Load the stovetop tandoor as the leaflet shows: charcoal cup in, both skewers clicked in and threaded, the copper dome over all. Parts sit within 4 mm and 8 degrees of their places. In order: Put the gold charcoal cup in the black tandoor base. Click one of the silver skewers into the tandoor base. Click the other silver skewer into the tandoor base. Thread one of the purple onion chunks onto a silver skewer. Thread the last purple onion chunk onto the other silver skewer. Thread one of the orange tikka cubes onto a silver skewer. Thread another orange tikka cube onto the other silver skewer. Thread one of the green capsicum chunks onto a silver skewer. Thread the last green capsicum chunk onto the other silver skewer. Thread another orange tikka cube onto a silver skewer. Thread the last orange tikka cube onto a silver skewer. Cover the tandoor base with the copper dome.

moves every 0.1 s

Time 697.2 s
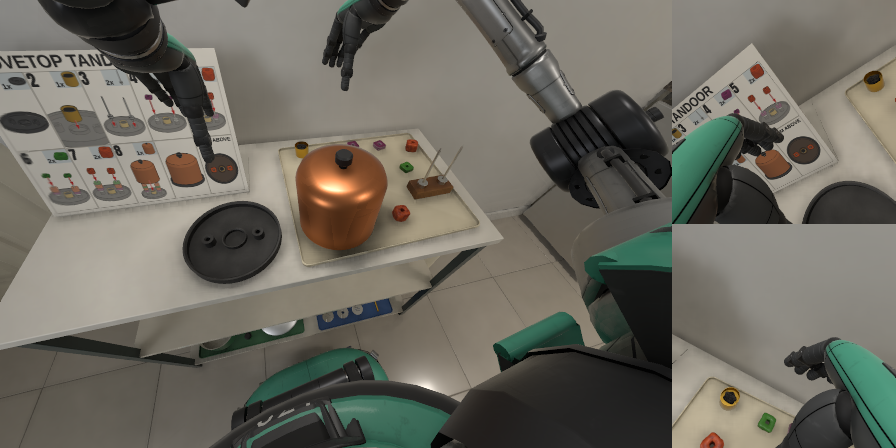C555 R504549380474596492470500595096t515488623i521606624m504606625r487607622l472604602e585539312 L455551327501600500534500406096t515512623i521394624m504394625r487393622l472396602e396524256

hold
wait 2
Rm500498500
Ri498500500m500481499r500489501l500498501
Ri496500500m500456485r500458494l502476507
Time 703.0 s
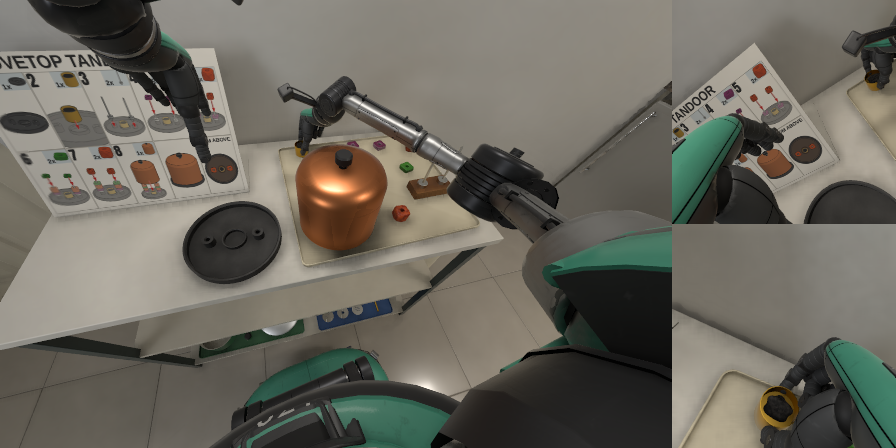C555 R482602391473596493476500597021t515522624i515572625m506544572r490540564l479539558e564558313 L454550326501600501534501406096t515512623i521394624m504394625r487393622l472396602e395524255

R500476500t500511498i501489498m500500497r500500497l501501497 L484489483504500499500
R499466497m500500497r500500497e504486505 L475483475506501498500
R497460489m500500497r500500497l501500498e507484504 L469479468508501498500
R494462478t501510498m500500497r500500497l500500498 L466477465509501497500
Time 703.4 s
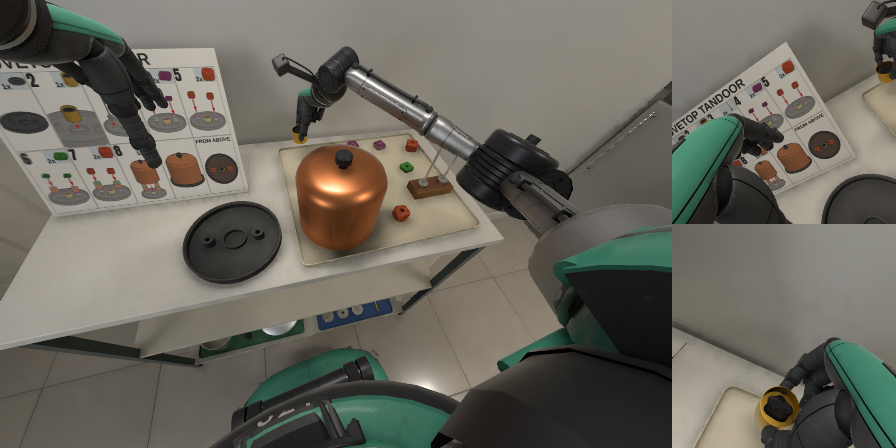C555 R482588389473596493477500597021t515522624i515572625m506544568r490540561l479540555e567553315 L444543315504599511534509406096t515512623i521394624m504394625r487393622l472396602e386525242

R489476464 L465476464509501497500
R486493454m500500497r500501497l500500498 L465476465509501498500
R484502450 L465476465508501498500
R484503449m500500497r500501498l500501498 L465476465508501497500
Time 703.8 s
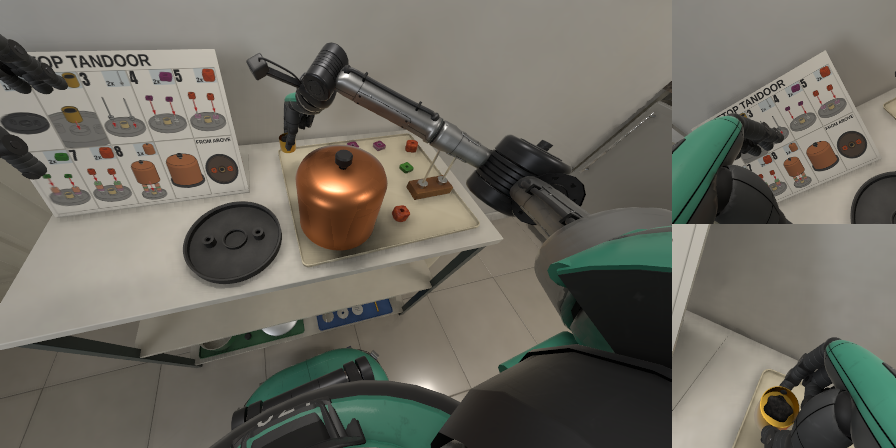C555 R475585370473596494477500597021t515522624i515572625m506544565r490541558l479540553e571554313 L429533301507597524533521408096t515512623i521394624m504394625r487393622l472396602e378526214

R484503449 L465476465509501497500
R483503448500499499500e499505499 L465477465509501497500
R483503448m500501499r500501499l500501499e496504500 L468479467508501498500
R484503449e492506500 L472481472507501498500
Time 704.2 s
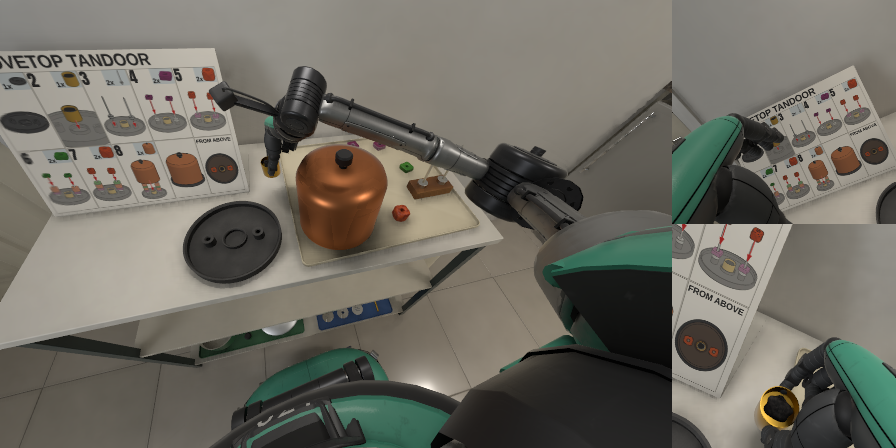C555 R468586348473596494476499597021t515522624i515572625m506545563r490542556l478541551e571556313 L415523287511592537532532411096t515512623i521394624m504394625r487393622l472396602e382526182

R484504450499500500500e488508499 L480485480505500498500
R484504450r499501499e485509500 L487491488503500499500e509505481
R483503450e481509500 L494497495
R484505451e479510499
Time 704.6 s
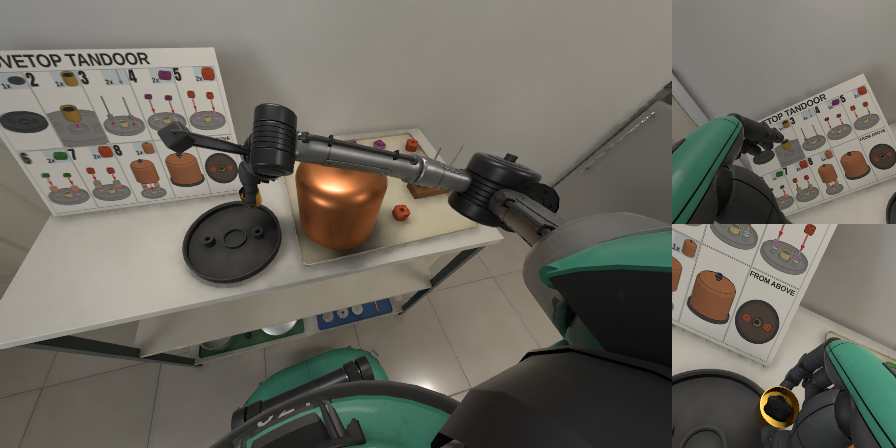C555 R461587326473596494476500597021t515522624i515572625m506545563r490542556l478542551e565560312 L410519282512591541532535412096t515512623i521394624m504394625r487393622l472396602e387527171

R487513460e483511497
R491522472e489512495
R495521485
R498515495
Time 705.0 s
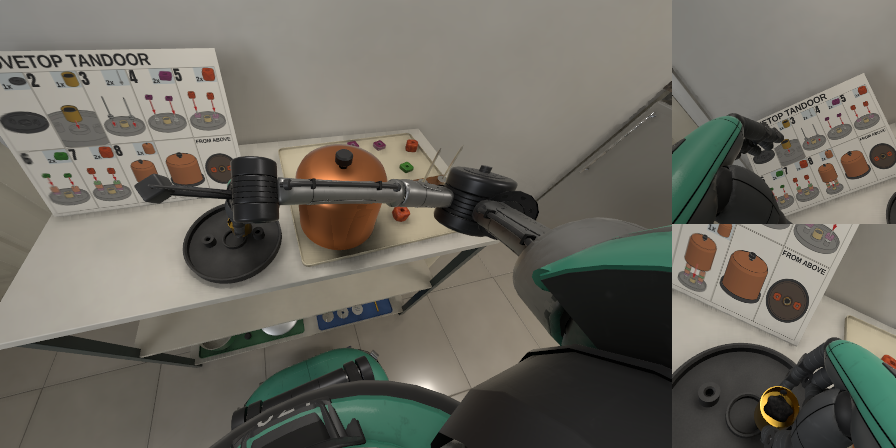C555 R458595315473596494476500597021t515522624i515572625m506545563r490543556l478542551e560565310 L410520282512591540532535412096t515512623i521394624m504394625r487393622l472396602e387527171

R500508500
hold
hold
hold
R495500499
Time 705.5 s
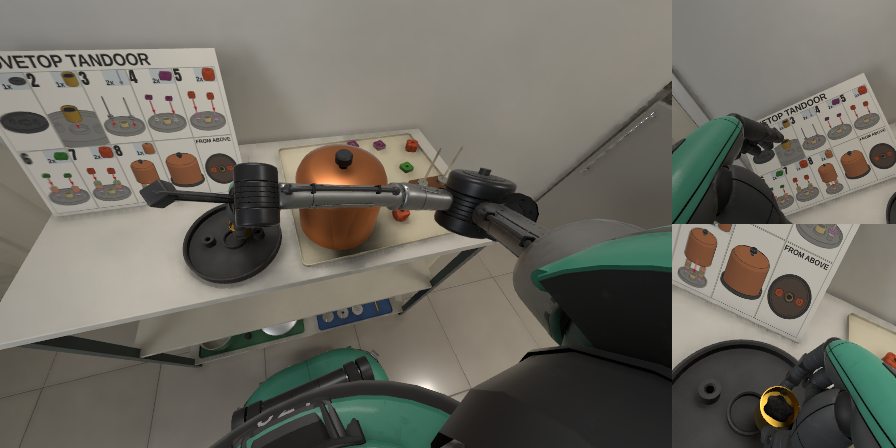C555 R458596315473596493476500597021t515522624i515572625m506545563r490543556l478542551e560566310 L410520282512591540532535412096t515512623i521394624m504394625r487393622l472396602e387527171

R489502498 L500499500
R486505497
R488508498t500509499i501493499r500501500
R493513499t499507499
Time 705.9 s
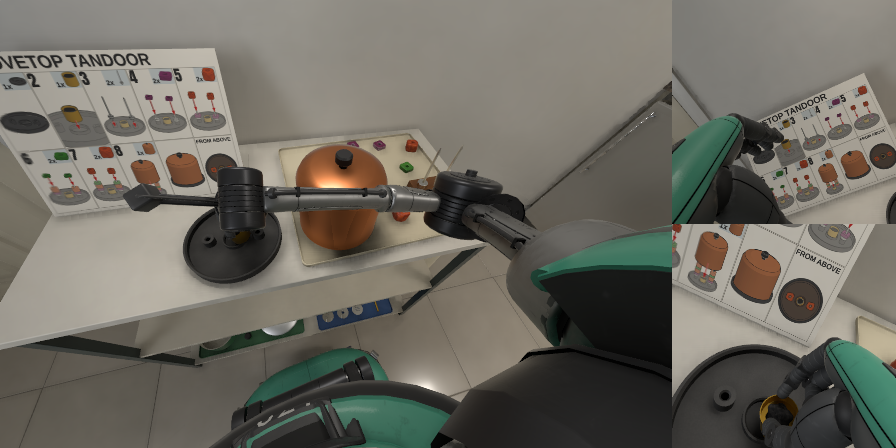C555 R453597314473596493476500597012t518528624i516566624m506545563r490543556l478542551e555567310 L410520282512591540532535412096t515512623i521394624m504394625r487393622l472396602e387527171

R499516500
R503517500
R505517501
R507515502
